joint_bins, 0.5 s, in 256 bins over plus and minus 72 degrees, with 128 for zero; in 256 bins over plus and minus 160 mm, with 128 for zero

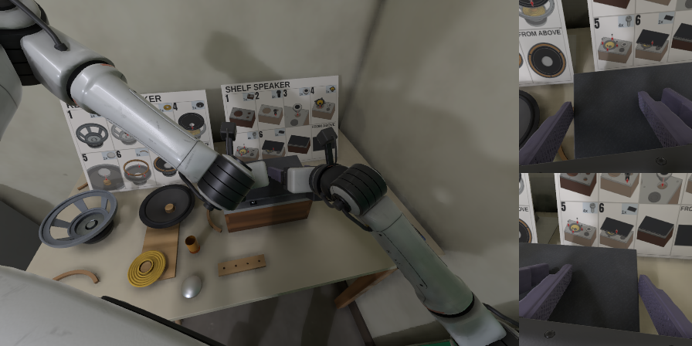R joints 39 12 -50 109 -160 73 36, 541 67 145, 64 47 -61, 50 -86 -14, 97. L joints 112 30 -126 132 -129 85 139, 471 192 148, 65 27 -71, 47 -88 10, 96. Torso joints 366. Base. Head 18 46. Camera 145 25 537, 66 22 -72, 31 -95 0

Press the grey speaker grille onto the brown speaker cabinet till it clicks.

127 128 128 126 128 126 128 188 124 129 129 127 125 129 127 187 128 128 128 128 128 128
